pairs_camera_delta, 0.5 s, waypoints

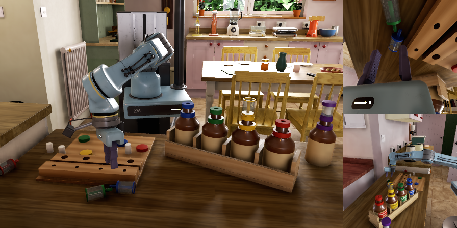R -162 117 753, 4 98 18, -46 -14 88, 38. Base. Camera 464, 1 -94 -35

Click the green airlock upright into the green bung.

position x=-42 y=+40 z=-1 rotation rx=+0.1 ry=+5.5 rz=-0.6 | base forward=+0 left=+0 turn_left=+0.0
